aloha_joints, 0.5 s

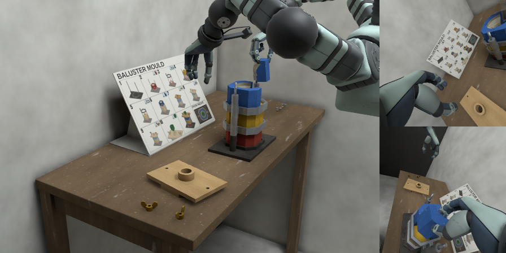R joints 138 48 62 124 39 -19 -41, 410 -77 307, -19 19 -96, 71 71 0, 20, tips 13 23 104, 20 56 105, 6 56 105, -9 37 47. L joints 155 70 53 121 68 -12 -57, 441 291 322, 1 0 -100, -94 35 -1, 40, tips 13 -13 105, 20 -66 106, 6 -66 106, -8 -34 55. Torso joints 751. Base. Camera -103 1221 598, 49 -79 -36, -85 -53 0
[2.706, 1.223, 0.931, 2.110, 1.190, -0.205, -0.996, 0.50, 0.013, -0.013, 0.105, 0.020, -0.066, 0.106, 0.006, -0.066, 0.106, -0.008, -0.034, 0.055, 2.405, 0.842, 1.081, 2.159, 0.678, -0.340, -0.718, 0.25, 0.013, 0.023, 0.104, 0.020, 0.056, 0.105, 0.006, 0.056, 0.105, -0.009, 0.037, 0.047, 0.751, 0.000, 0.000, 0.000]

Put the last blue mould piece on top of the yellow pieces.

[2.706, 1.223, 0.931, 2.110, 1.190, -0.204, -0.996, 0.50, 0.013, -0.013, 0.105, 0.020, -0.066, 0.106, 0.006, -0.066, 0.106, -0.008, -0.034, 0.055, 2.403, 0.875, 1.069, 2.240, 0.653, -0.205, -0.752, 0.07, 0.016, 0.049, 0.094, 0.018, 0.042, 0.100, 0.005, 0.043, 0.100, -0.009, 0.037, 0.047, 0.751, 0.000, 0.000, 0.000]
